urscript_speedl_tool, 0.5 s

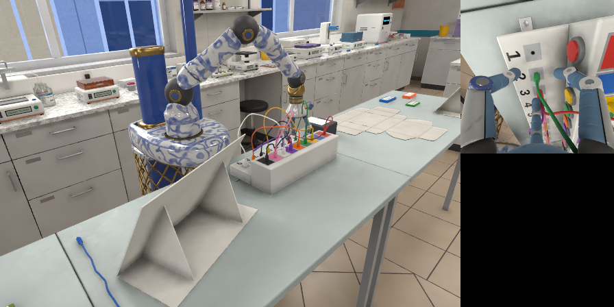R 273 509 1252, 3 100 -5, 5 -5 -100, 65, tips 0 -39 147, 34 20 147, -39 20 146. Base. Camera 593, -2 42 91, 100 4 0

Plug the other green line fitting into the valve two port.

speedl(in_tool([0.000, -0.039, -0.062, 0.00, 0.00, 0.00]), a=5)
rq_move(141)
set_thumb([0.000, 0.000, 0.000])
set_index([0.000, 0.000, 0.000])
set_middle([0.014, -0.007, 0.001])
set_base([0.000, 0.000, 0.000])
